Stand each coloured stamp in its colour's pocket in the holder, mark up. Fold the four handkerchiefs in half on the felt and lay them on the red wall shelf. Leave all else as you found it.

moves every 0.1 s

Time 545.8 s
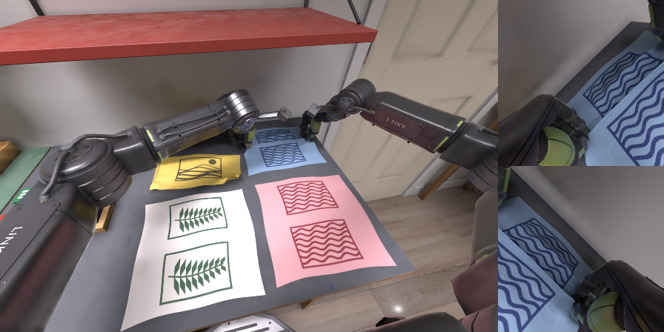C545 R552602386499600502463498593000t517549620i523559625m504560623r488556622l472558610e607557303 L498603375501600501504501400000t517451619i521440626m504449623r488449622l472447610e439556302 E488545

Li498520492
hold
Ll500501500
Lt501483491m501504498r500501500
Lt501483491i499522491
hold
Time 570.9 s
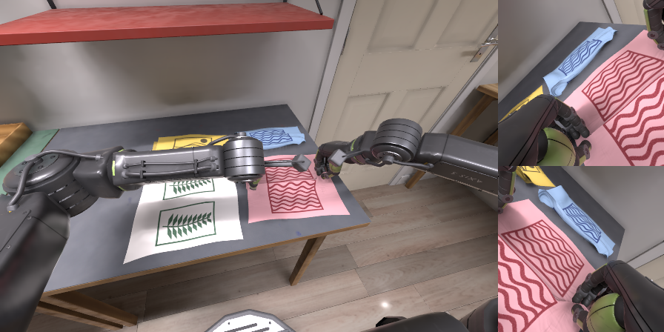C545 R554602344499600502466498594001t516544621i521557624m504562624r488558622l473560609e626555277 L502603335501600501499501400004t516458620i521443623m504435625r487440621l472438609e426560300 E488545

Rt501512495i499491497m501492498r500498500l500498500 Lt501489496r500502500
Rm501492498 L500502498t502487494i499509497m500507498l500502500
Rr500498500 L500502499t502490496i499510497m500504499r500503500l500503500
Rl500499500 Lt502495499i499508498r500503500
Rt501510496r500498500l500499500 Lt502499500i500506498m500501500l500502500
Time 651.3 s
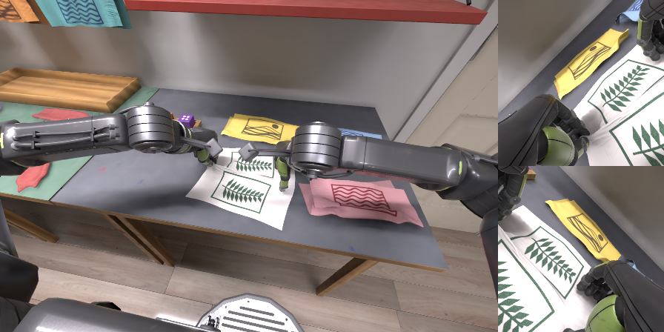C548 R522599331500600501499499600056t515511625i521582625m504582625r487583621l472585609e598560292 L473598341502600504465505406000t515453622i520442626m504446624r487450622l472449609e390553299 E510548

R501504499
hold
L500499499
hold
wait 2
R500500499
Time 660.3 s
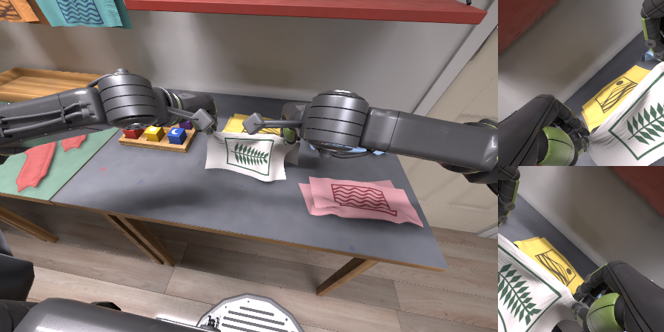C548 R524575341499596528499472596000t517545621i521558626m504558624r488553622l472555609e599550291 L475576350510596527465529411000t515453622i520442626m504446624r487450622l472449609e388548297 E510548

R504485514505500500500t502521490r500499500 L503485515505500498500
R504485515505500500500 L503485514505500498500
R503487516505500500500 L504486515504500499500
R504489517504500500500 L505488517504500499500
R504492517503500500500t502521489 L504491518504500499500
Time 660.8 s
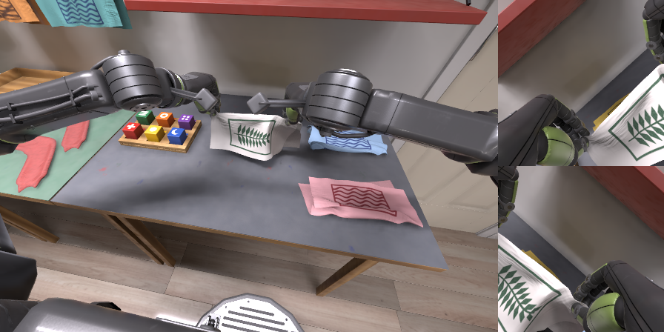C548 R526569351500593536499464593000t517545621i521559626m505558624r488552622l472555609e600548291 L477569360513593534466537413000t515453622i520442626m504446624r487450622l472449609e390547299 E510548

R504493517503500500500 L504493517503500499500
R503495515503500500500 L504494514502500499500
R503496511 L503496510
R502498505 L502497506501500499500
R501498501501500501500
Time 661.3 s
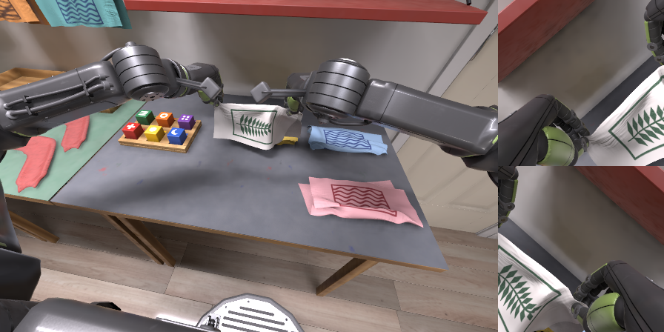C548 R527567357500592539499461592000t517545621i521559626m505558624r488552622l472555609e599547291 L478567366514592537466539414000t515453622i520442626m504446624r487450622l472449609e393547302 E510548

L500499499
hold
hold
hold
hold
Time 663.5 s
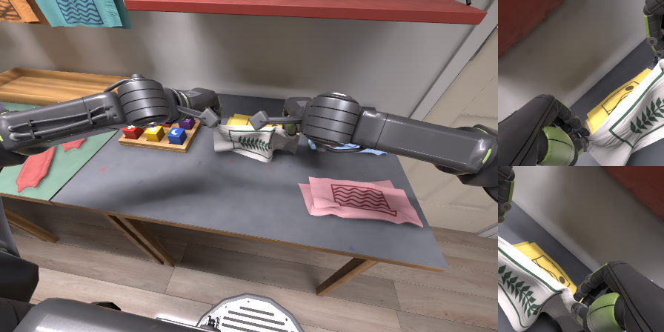C548 R526578350500594534499466594000t517545621i521559626m505558624r488552622l472555609e600552290 L476579359512594532465534413000t514453622i520442626m504446624r487450622l472449609e390552299 E510548

R499509488497500500500 L499508489497500501500
R499509488497500500500 L498508489498500501500
R499508488497500500500e500507500 L498509488497500501500
R499508488497500500500 L499509488497500501500
R498508488497500499500 L499508488497500502500
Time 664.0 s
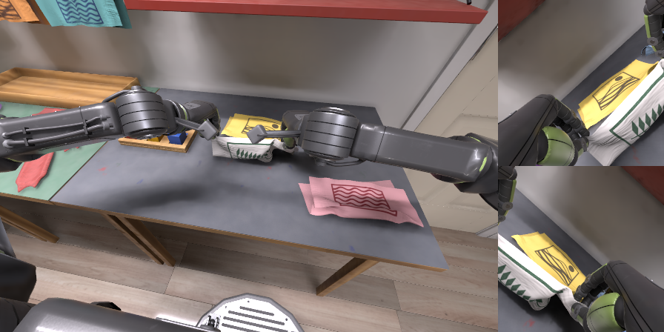C548 R525583344499596529499471596000t517545621i521559626m505558624r488552622l472555609e601555290 L475584353511596527465529411000t514453622i520442626m504446624r487450622l472449609e388552297 E510548

R498508488 L498508488
R499508488497500500500 L498508488498500501500
R499508487 L498508488497500501500
R499508487497500500500i498481492 L499508487497500501500
R499508488497500500500 L498508487497500501500
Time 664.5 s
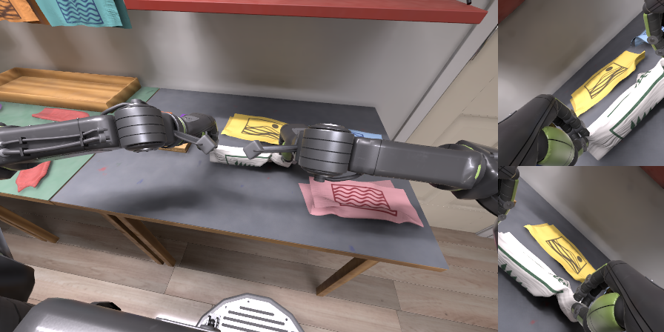C548 R524589337500597523499477597000t517545621i521559626m505558624r488552622l472555609e600557291 L474590346508597522464523410000t514453622i520442626m504446625r487450622l472449609e387553296 E510548

R498508488497500500500 L498508488498500501500
R498508487497500500500 L498508488498500502500
R499507487497500500500 L498507487497500502500
R499507487497500500500 L498507487497500501500
R499506487497500500500 L498506487497500501500
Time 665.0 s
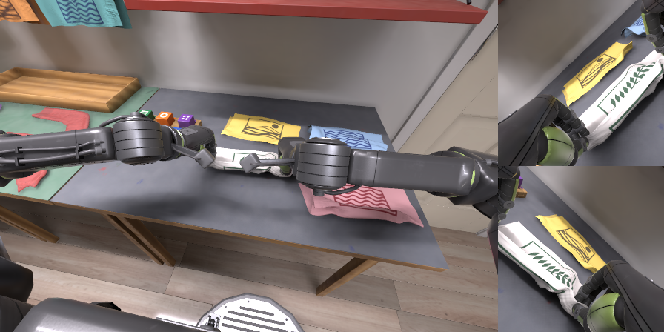C548 R523594330500598518499482598000t516545621i518559626m504558624r488552622l472555609e599559291 L473595340506598517464518408000t514453622i520441626m504446625r487450622l472449609e386554294 E510548

R499505486497500500500 L498505486497500501500
R499505486497500500500 L498505486497500501500
R498505486497500500500 L498505486497500502500e497496498
R498504486497500500500 L498504486497500502500
R499504485497500500500 L498503486497500501500
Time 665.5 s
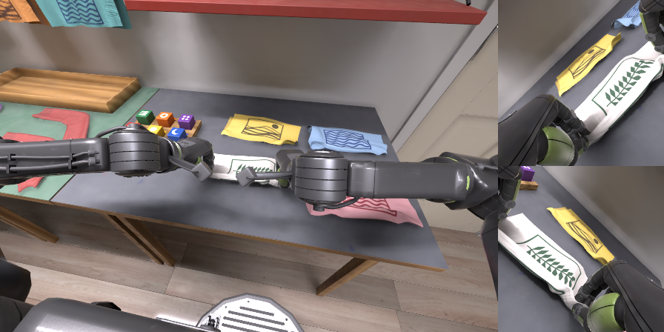C548 R521597324500599513499487599000t516545621i518559626m504558624r488552622l472555609e598561291 L472598333504599512464512408000t514452621i520441626m504445625r487450622l472449609e385554293 E510548

R499503485496500500500 L498503487497500501500
R499501487496500500500 L498501488497500502500m501508496
R499500490 L499500493
R500500493499500500500 L500499497
hold
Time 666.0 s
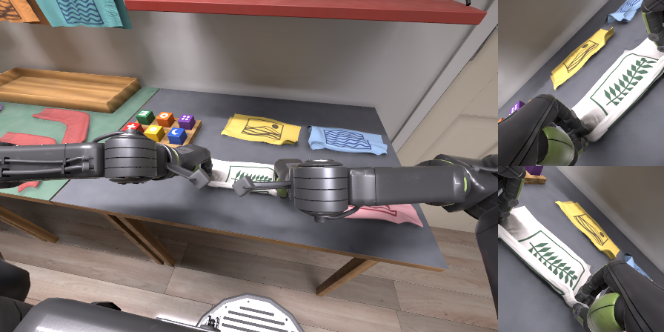C548 R520599317500600507499493600000t516545621i518559626m504558624r488552622l472555609e597561292 L471600328502600507464508407000t514452621i520441626m504445625r487450622l472449609e384554292 E510548

hold
hold
hold
hold
hold
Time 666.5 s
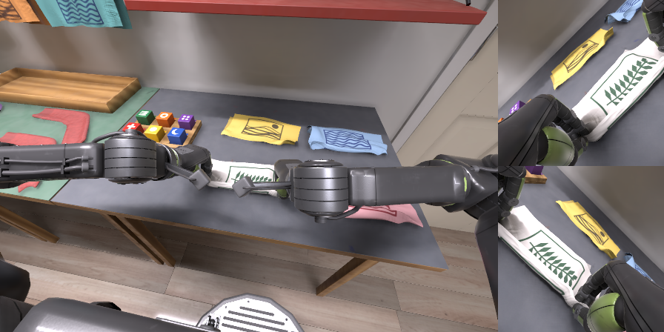C548 R520599317500600507499493600000t516545621i518559626m504558624r488552622l472555609e597561292 L470600327502600507463507407000t514452621i520441626m504445625r487450622l472449609e384554292 E510548

hold
hold
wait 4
Rt503520490i502481493 Lt505480490m500508496
Rt502509495i502489496m500499499r500506500l499505500 Lt503491495i501512495m500501498r500494500l499494501
Rt499490502i501503499m500508501r500510500l499512500 Lt502512502i501497499m500490500r500486501l499485501
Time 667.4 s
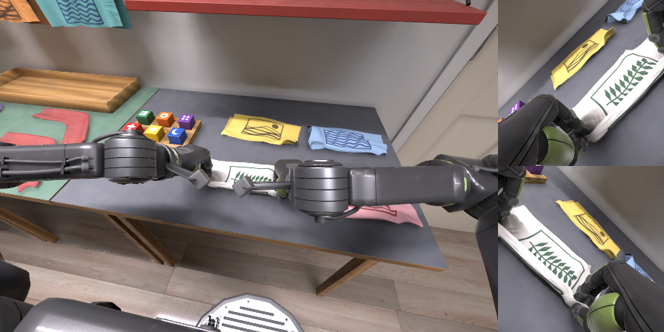C548 R520599317500600507499493600000t517545622i522559626m505558624r487553622l472556609e597561292 L470600328502600507464507407000t514452621i520441626m503444625r487449622l472447609e384554292 E510548

Rt498478503i499512500m500513501r500515500l500514500 Lt501525503i501487499m501489499r500483500l500483500
Rt498475503i500515500m500513501r500510500l500511500 Lt500527503i500486499m501487500l501484499
Rt499483501i500511500r500509500l501509500 Lt500518502i500489500m500490501r500492499l501490499
Rt500494500i500504500m500503500r500506500 Lt500507500i500497500r500494499
Lt500501500m500498500
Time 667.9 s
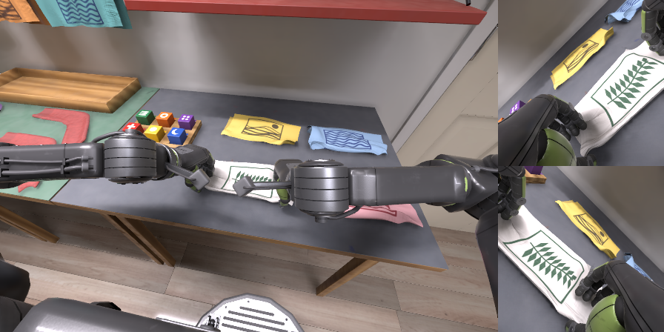C548 R520599317500600507499493600036t515521624i521572625m504572625r487570622l472573610e597561292 L470600328502600507464507407036t515479624i521428625m504428626r487430622l472427609e384554292 E510548

hold
Ri500499500
hold
hold
R501496500499500500500 L501496500499500500500
R501492502 L502493501
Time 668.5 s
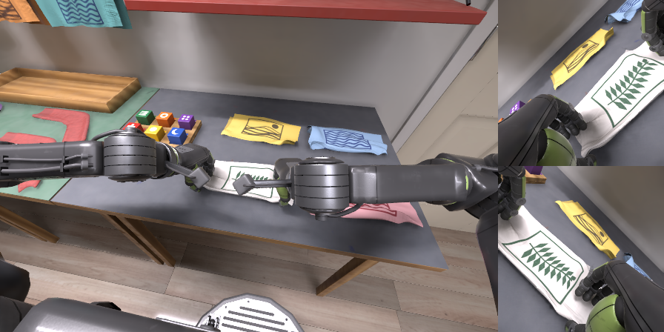C548 R520598317500600506499494600035t515522624i521572625m504572625r487572622l472574610e597561292 L471599328502600506463507407035t515479624i521428625m504428625r487428621l472426609e384554292 E510548

R501488504498500500500 L502489502498500501500
R501486505497501500500t500499500i500502500m500501500r500502500l500502500 L502486502497500501500t500501500i500498500m500498500r500498500l500498500
R501485505 L502484503497500501500
R501484505498500500500t500498500i500502500m500502500r500502500l500503500 L502484504498500501500t500502500i500498500m500498500r500498500l500497500
R502487504 L502487504498500501500
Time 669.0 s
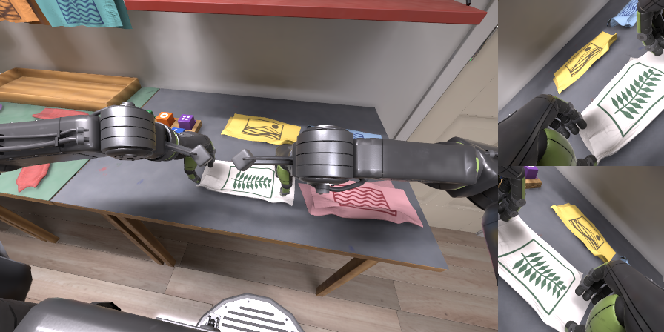C548 R521590320500600502499498600038t515520624i521574626m504574625r487574622l472576610e596556293 L471592330501600502463502407039t515480624i521426625m504426625r487426621l472424609e386550295 E510548

R502491503499500500500r500501500e501498500 L501490502
R501495501e499502501 L501495500
Le500498500
hold
hold
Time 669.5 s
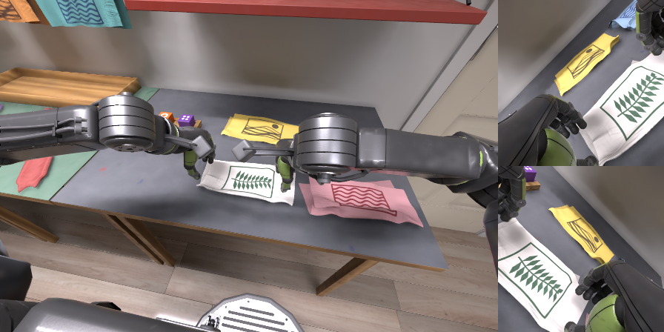C548 R521589321501600501499499600039t515520624i521574626m504574625r487575622l472577610e596555293 L471590330501600501463501407040t515480624i521426625m504426625r487426621l472423609e387549296 E510548

hold
hold
R501501497l500499500 L500500498l500501500
R501503494i500499500r500498500l500498500 L500502497t500499500r500501500l500502500
R500506492501501501500t500505500i500497500m500498500 L500505495501501500500t500495500i500502500m500501500
R500508490501502501500t500502500i500498500m500497500r500498500l500498500e500500500 L501508494t500498500m500502500r500502500l501502500
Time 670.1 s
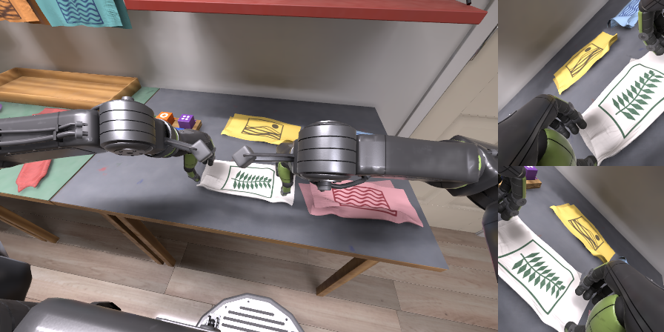C548 R521590320500600501500499600039t515520624i521573626m504574625r487574622l472576610e596556293 L471591330501600501463501407039t515480624i521426625m504426625r487426621l472424609e386549295 E510548

R500509489501502500500t500505499i500497499m500498499e502495500 L501509493501501500500t500495500i500503500
R500509490501501500500t500499500i500499500m499500500r500499500e500497500 L500509493t500501500i500499500m499500500
R500509493t500499500m500499500e499501500 L500508495t500496500i500502500m500501500l500501500
R501510495501501500500 L500510497t500502500i500501500
R501507498m500499500 L501508499t500501500i500501500
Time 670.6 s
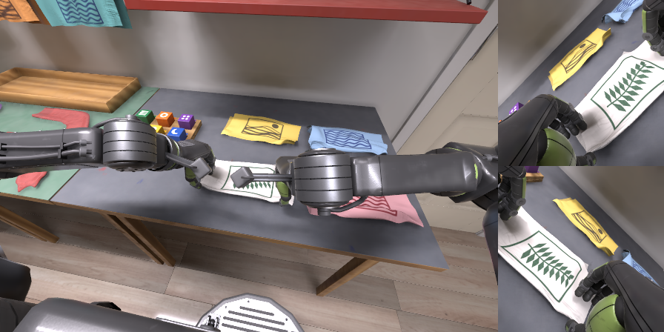C548 R520596316500600503503497600034t515522624i521571625m504571625r487572622l472574610e596556293 L471597327501600502462502408032t515476624i521429625m504428625r487428621l473426609e385552294 E510548

R501509498500500500500 L501508499
R501507499 L501506499
R501504499 L501504499
hold
hold
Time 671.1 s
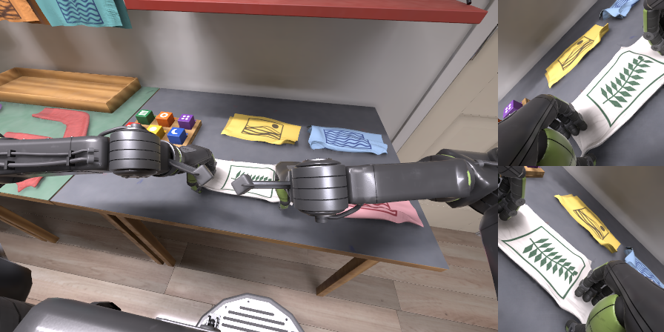C548 R520599315500600503503497600034t515522624i521571625m504571625r487572622l472574610e597558293 L471600327501600502462502407034t515478624i521429625m504428625r487428621l473426609e386553294 E510548

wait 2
R500500499 L500500499
R500501499 L501501499
R500502499 L501501498
R501502499 L501501499
R501502499 L500501499
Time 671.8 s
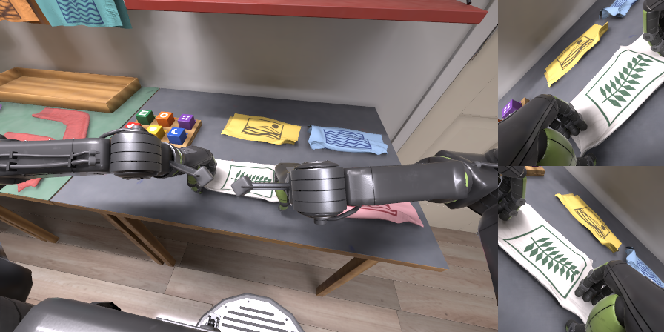C548 R520601315500600503503497600034t515522624i521571625m504571625r487572622l472574610e596559293 L471601327501600502462502407034t515478624i521429625m504428625r487428621l473426609e386554294 E510548

R501501499 L500501499
R501501499 L501502499
R501502499t500500501
hold
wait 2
Rt500501500i500498500m500499500r500498500 Li500501500m500501500l500501500
